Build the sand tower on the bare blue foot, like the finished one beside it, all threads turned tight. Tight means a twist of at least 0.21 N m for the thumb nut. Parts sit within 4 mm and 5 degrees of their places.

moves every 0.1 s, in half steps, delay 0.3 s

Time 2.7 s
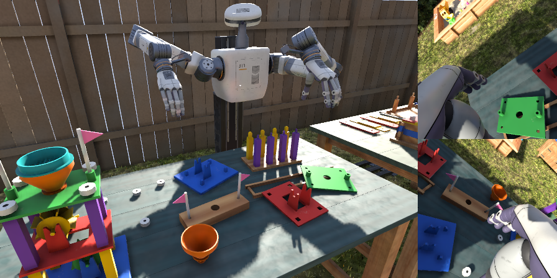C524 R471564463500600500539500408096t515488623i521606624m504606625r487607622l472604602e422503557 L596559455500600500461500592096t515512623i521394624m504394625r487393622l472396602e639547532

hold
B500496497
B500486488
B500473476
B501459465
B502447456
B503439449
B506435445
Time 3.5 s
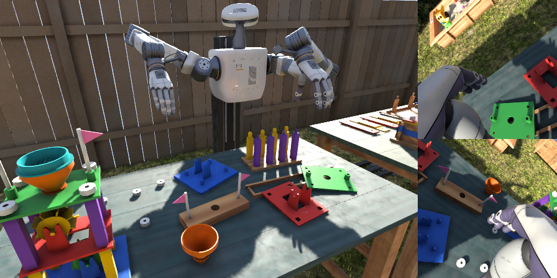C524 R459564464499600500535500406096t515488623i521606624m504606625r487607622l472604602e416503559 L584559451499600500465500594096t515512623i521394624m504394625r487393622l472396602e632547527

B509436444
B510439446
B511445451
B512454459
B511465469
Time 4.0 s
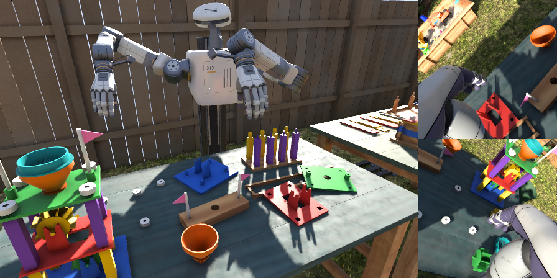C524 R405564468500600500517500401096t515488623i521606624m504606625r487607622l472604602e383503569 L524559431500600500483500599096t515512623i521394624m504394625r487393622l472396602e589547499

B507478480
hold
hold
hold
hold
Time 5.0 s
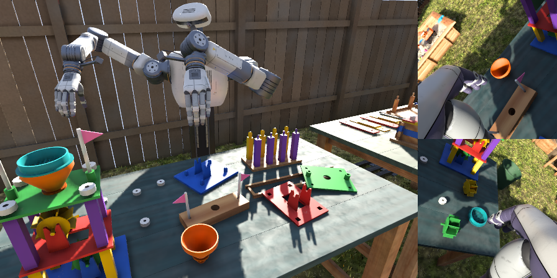C524 R374564473500600500505500400096t515488623i521606624m504606625r487607622l472604602e361503578 L489559423500600500495500600096t515512623i521394624m504394625r487393622l472396602e555547480

hold
hold
hold
R499502502501502498500
R497506501501504496500e493514502
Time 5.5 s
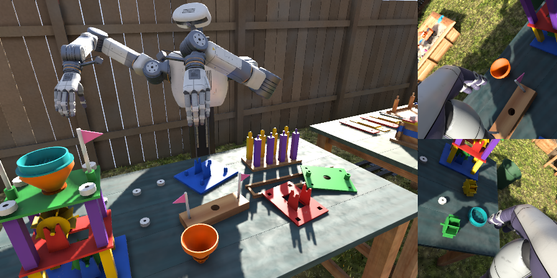C524 R374564473500600500505500400096t515488623i521606624m504606625r487607622l472604602e360503578 L489559423500600500495500600096t515512623i521394624m504394625r487393622l472396602e555547480

R493512502500508492500e488524505
R493520502502512488500e484534505
R493524502500514485500e482542505
R498530499503516484500e479550502
R501534496504516480500e476558497
R504540493505518478500e476562490
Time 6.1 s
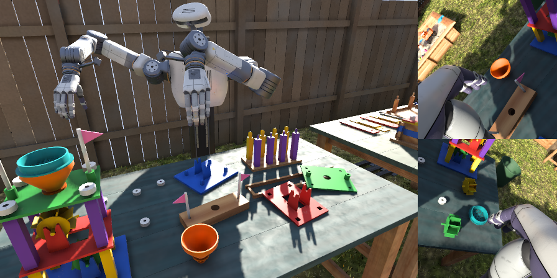C524 R373566474505600501500501400096t515488623i521606624m504606625r487607622l472604602e358507578 L489559423500600500495500600096t515512623i521394624m504394625r487393622l472396602e555547480

R510542488505518476500e476570484
R518544483507518477500e476572476
R527544475509518478500e478572464
R535544469510516480500e481568454
R543540463512516483500e484564445
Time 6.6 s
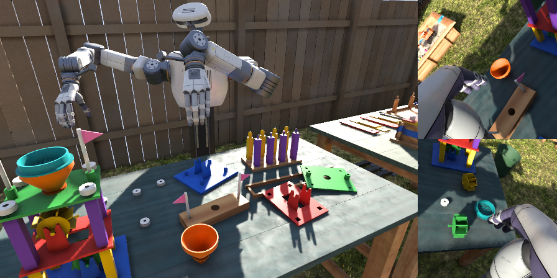C524 R374575473522598502486505401096t515488623i521606624m504606625r487607622l472604602e353521577 L489559423500600500495500600096t515512623i521394624m504394625r487393622l472396602e555547480

R548534458510514486500e486560437
R554526454509514490500e491548428
R555518450508512494500e495532423
R555512450509514499500e500522418
R551506449510514503500e505516418
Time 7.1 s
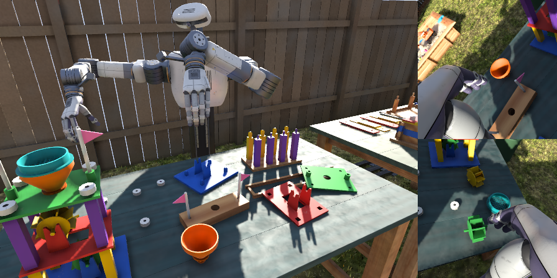C524 R384585465538592506474516405096t515488623i521606624m504606625r487607622l472604602e348538566 L489559423500600500495500600096t515512623i521394624m504394625r487393622l472396602e555547480

R543502450510518507500
R529500454513524512500
R510500459516534517500
R492496464516542524500e522448423 Le501500498
R478490468515546528500e526426429
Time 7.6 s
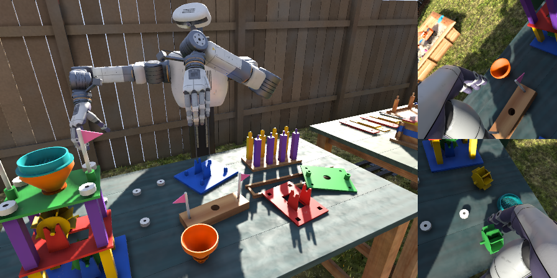C524 R396588453539592508463524410096t515488623i521606624m504606625r487607622l472604602e349543546 L489559423500600500495500600096t515512623i521394624m504394625r487393622l472396602e555547480

R463478470511552533500e528412435
R449468469507560540500e533420435
R449454474501554538500e531432449
R459462483499542531500e523454465
R466464487497532524500e521462473
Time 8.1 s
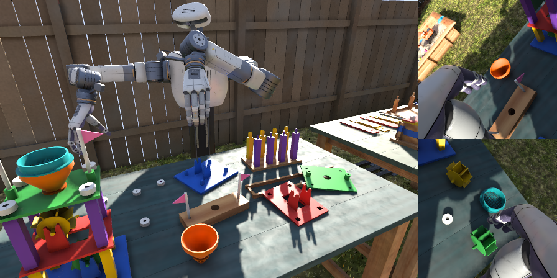C524 R395587445527596509435525428096t515488623i521606624m504606625r487607622l472604602e354537529 L489559423500600500495500600096t515512623i521394624m504394625r487393622l472396602e555548480

R471468491494526519500e516470482
R481476494495518515500e512478489
R488486498497510510500e509486492
R496494499
hold
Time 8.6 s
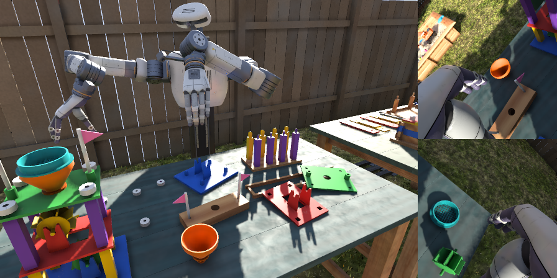C524 R384577440504600501410504456096t515488623i521606624m504606625r487607622l472604602e359524520 L489559423500600500495500600096t515512623i521394624m504394625r487393622l472396602e555547480

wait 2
Rr500499500
Ri501500500m501500500r500480501l501492504
Ri502500500m502500500r501448487l503463506
Ri502500500r502437457l507439486
Rr502458447l506447460
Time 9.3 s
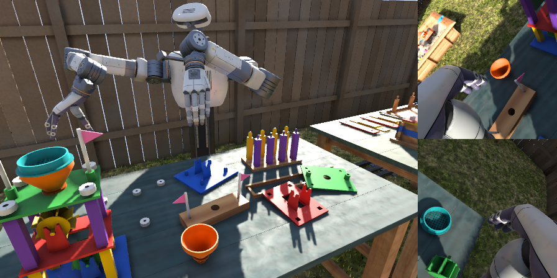C524 R383576440500600500408500460096t515488623i521606624m504606625r487606622l472604602e360522520 L489559423500600500495500600096t515512623i521394624m504394625r487393622l472396602e555548480

Rr502486461l505473456
Rr501499487l501496474
Rr500500498l500500491
R500504500t500505501i501492501m500494500r500500497l500501494 L502496501
R500520500t500512501i501485501m500488500 L511480505e515476500
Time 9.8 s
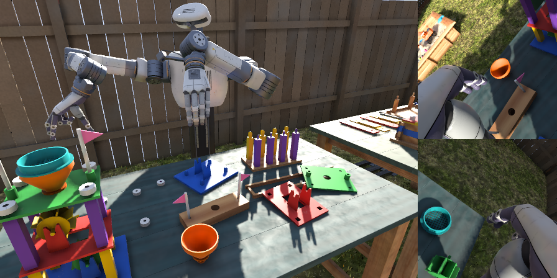C524 R383576440500600500408500460096t515488623i523606624m506606625r490540571l479538572e360522520 L489559423500600500495500600096t515512623i521394624m504394625r487393622l472396602e555548480

R500542500t500513501i500486501m500488500 L524464511e534458504
R499568502t500513500i500489500m500488500 L549454524e564446511
R500586500t500510500i500496500m500489500 L575456536e579458516
R499596502t500506500i500496500m500495500e500532485 L601464546e600474529
R502594501t500501500i500501500m501500500e500544485 L614472552e613478539
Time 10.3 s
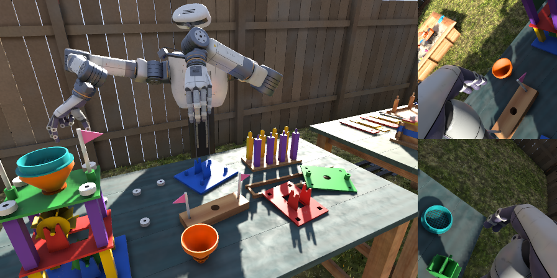C524 R383579440500600500408500460080t515498624i524592626m506596625r490540566l479539559e360524519 L491556424500600500495500600096t515512623i521394624m504394625r487393622l472396602e558544481

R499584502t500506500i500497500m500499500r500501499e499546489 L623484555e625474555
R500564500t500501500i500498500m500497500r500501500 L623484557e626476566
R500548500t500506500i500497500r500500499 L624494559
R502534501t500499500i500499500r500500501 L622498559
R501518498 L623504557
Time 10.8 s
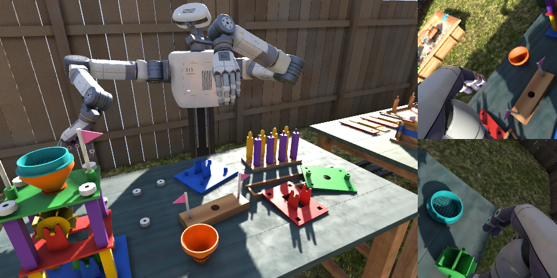C524 R383601440500600500408500460064t515508624i524587626m506588625r490540566l479539559e360531516 L514548435500600499495501600096t515512623i521394624m504394625r487393622l472396602e582536488

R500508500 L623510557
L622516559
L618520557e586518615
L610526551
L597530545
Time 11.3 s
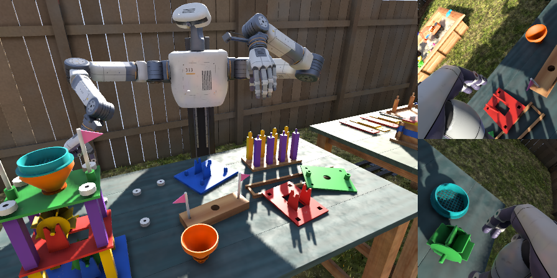C524 R383609440500600500408500460060t515510624i524584626m506585625r490540566l479539559e361534515 L544548449500600500495500600096t515512623i521394624m504394625r487393622l472396602e608539508

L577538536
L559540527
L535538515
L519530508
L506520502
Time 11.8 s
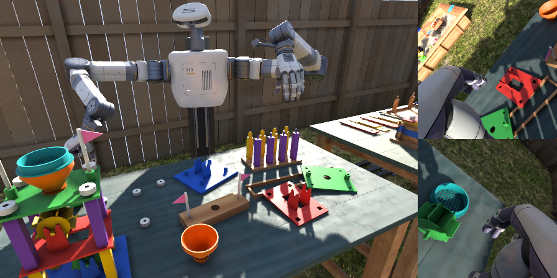C524 R383608440500600500408500460060t515509624i524584626m506585625r490540567l479539559e361534515 L569554461500600500495500600096t515512623i521394624m504394625r487393622l472396602e625543535

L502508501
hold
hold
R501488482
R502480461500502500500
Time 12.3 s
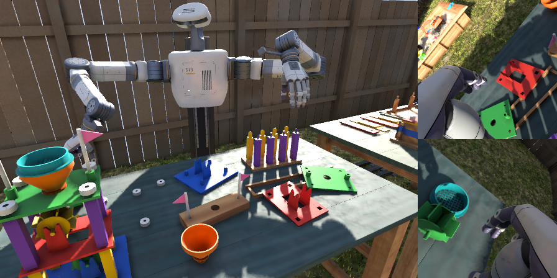C524 R383609440500600500408500460060t515509624i524584626m506585625r490540567l479539559e361534515 L574561464500600500495500600096t515512623i521394624m504394625r487393622l472396602e628544543

R503480436
R503490421
R504500420
R502508432e540502452
R502514453e532500464
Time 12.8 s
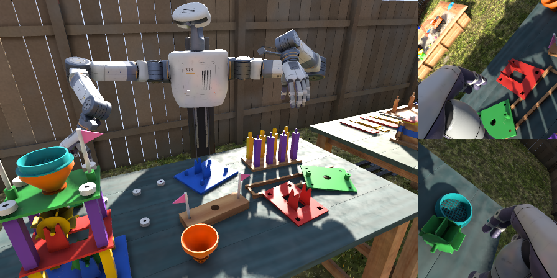C524 R383605431500600500408500461060t515509624i524584626m506585625r490540567l479539559e364533511 L574561464500600500495500600096t515512623i521394624m504394625r487393622l472396602e628544543

R501514471
R500510487
R499506496
hold
R500500500
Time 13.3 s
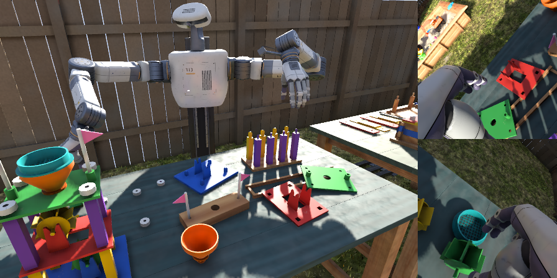C524 R384608418500600500408500461060t515509624i524584626m506585625r490540567l479539559e372533500 L574561464500600500495500600096t515512623i521394624m504394625r487393622l472396602e628544543

hold
R500508500t500505500i500496500m500495500
R500526500
R500542500i500495500m500495500
R500548500t500504500i500495500m500495500
R500544500t500504500i500495500m500495500
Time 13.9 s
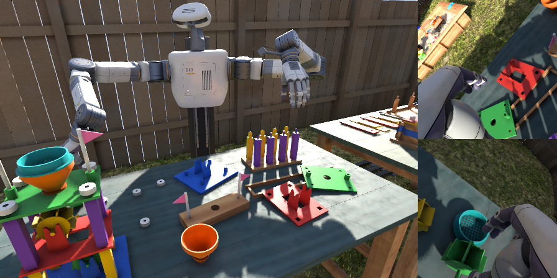C524 R384609418500600500408500461056t515511624i524582626m506582625r490540567l479539559e373534500 L574561464500600500495500600096t515512623i521394624m504394625r487393622l472396602e628544543

R500532500t500504500i500495500m500495500
R500518500t500504500i500494500m500495500
Rt500504500i500494500m500495500
Rt500504500i500494500m500495500
Ri500498499m500499499r500500499
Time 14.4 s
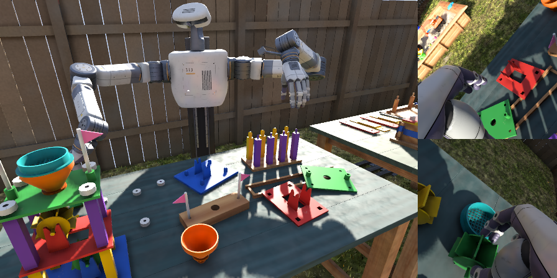C524 R384619418500600500408500461042t515518624i524575626m506574625r490540567l479539559e374538498 L574561464500600500495500600096t515512623i521394624m504394625r487393622l472396602e628544543

Rt501511498i499495498m500496498r500500497l500500498
Rt501519496i499492498m500493497
Rt501519496m500492498r500500497l501500497
Rt501519496i499490498m500491498r500500497
R500490500r500500497l501501498
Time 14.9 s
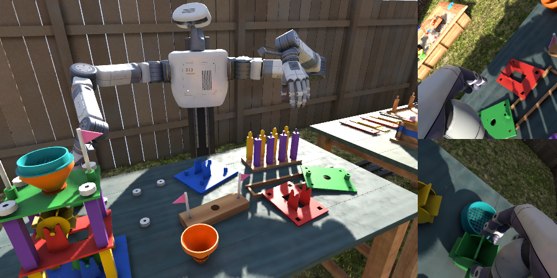C524 R384619418500600500408500461037t515519624i524572625m506572625r490540565l479539558e374539498 L574561464500600500495500600096t515512623i521394624m504394625r487393622l472396602e628544543

R502480501r500500497l500500498
R510462503500494500500r500500497l500500498
R521450506500486500500e490472514
R550440515500476500500r500501497l500501498e488464517
R578440526500464500500e488466517
R606446537500452500500e488470519
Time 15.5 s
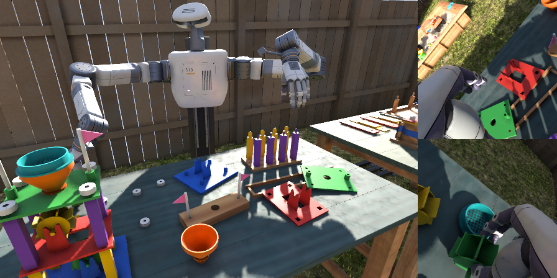C524 R384616418500600500408500460036t515520624i524571625m506572625r490540560l479540554e373537499 L574561464500600500495500600096t515512623i521394624m504394625r487393622l472396602e628544543

R621452542500442500500t502519496r499501499l500501499e491472516
R630460546500436500500
R631466545502432501500
R633470545503428499500r500501499l500501499e504484499
R633474545501426498500e510482495
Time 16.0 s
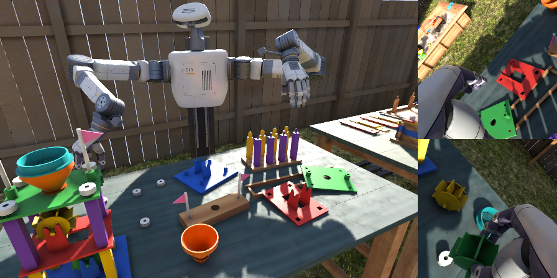C524 R404602425500600500426499433036t515520624i524571625m506571625r490541557l479541552e371529503 L574561464500600500495500600096t515512623i521394624m504394625r487393622l472396602e628544543

R633478545501424498500e514482490
R634482546501424498500e522484482
R634484546501424498500e531488474
R636488546501426498500e539486468
R634492546500428500500e550486461
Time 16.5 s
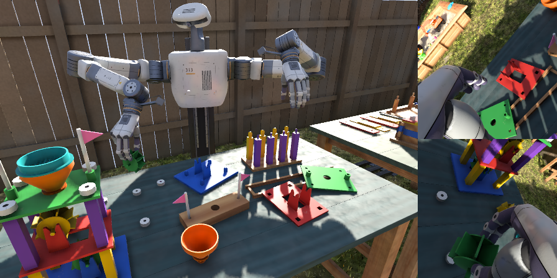C524 R436595436499600500477500403036t515520624i524571625m506571625r490542556l478542551e372525502 L574561464500600500495500600096t515512623i521394624m504394625r487393622l472396602e628544543

R636498546501432498500e558490455
R629504544501440498500e560500454
R618512539501448498500e564502455
R599520533501460498500e563510459
R578528526501468498500e554510467
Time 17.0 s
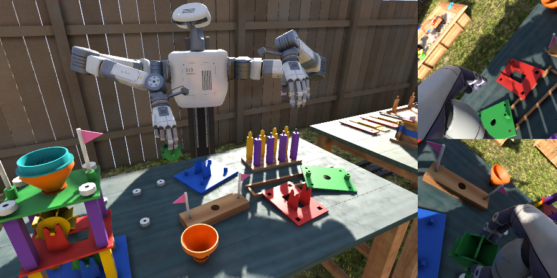C524 R469593448499600500538500407036t515520624i524571625m506571625r490542556l478542551e382522494 L574561464500600500495500600096t515512623i521394624m504394625r487393622l472396602e628544543

R549532517501480498500e534516477
R527530508500486500500e519518485
R510520503e504514493
R502508501
hold
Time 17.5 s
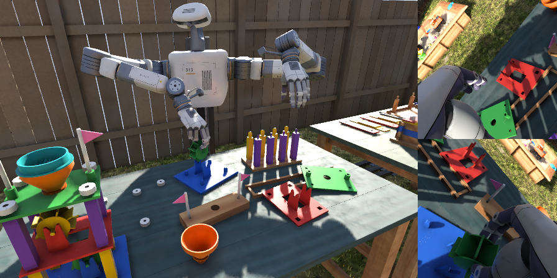C524 R491598455500600500566500425036t515520624i524571625m506571625r490542556l478542551e396523485 L574561464500600500495500600096t515512623i521394624m504394625r487393622l472396602e628544543

hold
hold
R500500500498500499500
R502504501496498499500
R502526501
R502546501
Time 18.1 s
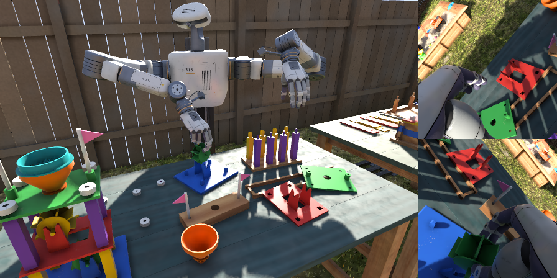C524 R492600456500600500568500427036t515520624i524571625m506571625r490542556l478542551e397525484 L574561464500600500495500600096t515512623i521394624m504394625r487393622l472396602e628544543

R500554500
R500542500
R500532500
R500522500e503512497
R500516500e505506497
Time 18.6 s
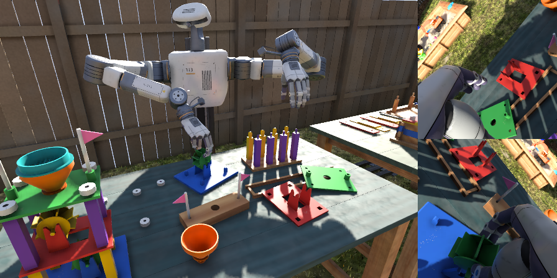C524 R493607456500600499569499427036t515520624i524571625m506571625r490542556l478542551e398531483 L574561464500600500495500600096t515512623i521394624m504394625r487393622l472396602e628544543

R500510500
hold
hold
hold
hold
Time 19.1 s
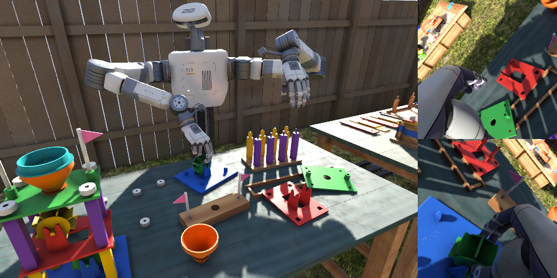C524 R493613456500600498569499427036t515520624i524571625m506571625r490542556l478542551e398534482 L574561464500600500495500600096t515512623i521394624m504394625r487393622l472396602e628544543

Li501500500r500508501l500501501
Li502500500m501500500r500538496l502520507
Li502500500m502500500r502563471l505552498
Lr502553450l507562471
Lr502526452l505541452
Lr501505473l502514462
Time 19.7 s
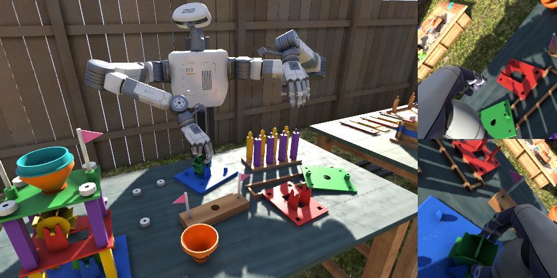C524 R493613456500600498569499427036t515520624i524571625m506571625r490542556l478542551e398534482 L574561464500600500495500600096t515512623i522395624m504394625r487407623l472401605e628544543

Ll500500482
hold
Rt501510498i499495499m500495498 L492502506500506500500t500489501i501515501m500512500r500500498l501499498
R500500500t499500500i500499500m500499500 L476504518500518500500t500488501
R500498500t500498500i500502500m500502500 L459514531500534500500t500486501i500513500m500512500
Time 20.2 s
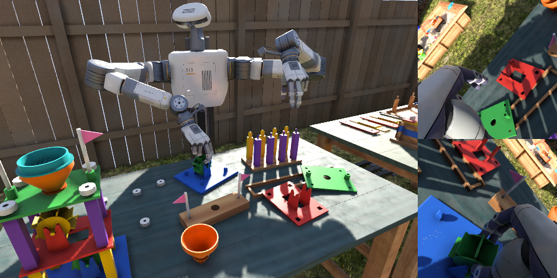C524 R493613456500600498569499427036t515520624i524571625m506571625r490542556l478542551e398534482 L574561464500600500495500600096t515512623i523394624m506394625r490460568l478462562e628544543

R500494500t500496500i500504500m500504500 L447532544500550500500t500488500i500511500m500512500
R500480500t500493500i500509500m500509500r500499502l500499501 L445550550500562500500t500487500i500512500m500512500
R500460500t500495500i500507500r500497503l501498504 L447560551500570500500t500488500i500512500m500512500
R489438501500504500500t500498500m500504500r500499506l500499503 L452560548499572502500t500490500i500505500m500510500
R468422501500510500500r500499504l501498505e469446526 L452560548501574503500t500497500i500503500m500505500
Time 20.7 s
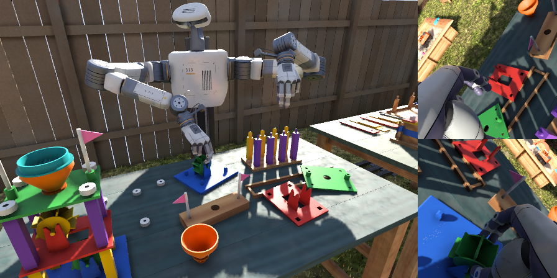C524 R492613456500600498569499427041t515517624i524574625m506574625r490542556l478542551e398534482 L568563469500600500515500599071t515497625i524412625m506409625r490460566l479461560e628545546

R444412499500516500500r500500503l500500503e445442542 L454562548502572501500t500498500m500504500
R418410500503522499500r500500502l500500503e430444558 L456566549500572500500i500502500m500501500
R404412500503526499500r500500502l500500502 L461566546500566500500t500492499i499505499m500505499r500499498l500500498
R396416499502530501500r500500502 L467562540499556502500t500497500i500502500m500502500r500499500l500500499
R391420500502532501500r500500502 L476554530499542502500t500499500i500499500m501500500l500500501
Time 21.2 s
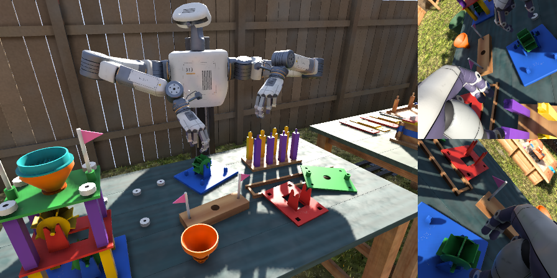C524 R487598456500600498564498424052t515513624i524580625m506581625r490540562l478540556e392524487 L555578481500600500568500573047t515484624i524423625m506423625r490460566l479461560e630546554

R389424499502532501500r500500502l501500501 L486544519500526500500t500503500r500500501l500500501
R385426498502534501500e430492585 L493528510500514500500t500502500
R383430499501534503500l500499501e438494586 L497514503500506500500
R381434499501534503500l500499501 L499504502
R381440499501532503500
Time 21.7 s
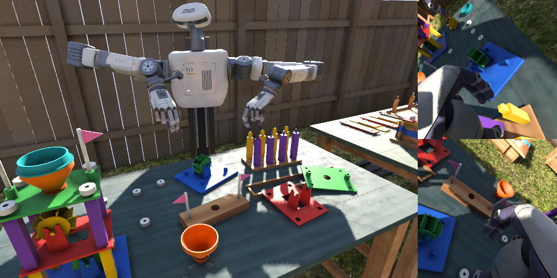C524 R462577456501600499544499410052t515513624i524580625m506580625r490540565l478540559e372517505 L548592489500600500592500539042t515481624i524425625m507425625r490459566l479461560e630549553

R382446497502528501500
R390456497500524500500
R401470496500520500500
R417486497501516503500
R437502499501512503500
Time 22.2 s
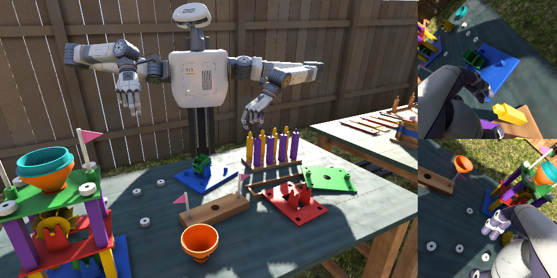C524 R434562456501600500518500402052t515513624i524580625m506580625r490540566l479539560e359520525 L548594490500600500593501536043t515482624i524424625m507424625r490460566l479461560e630549553

R463516499
R484520499500504500500
hold
R498504499
hold
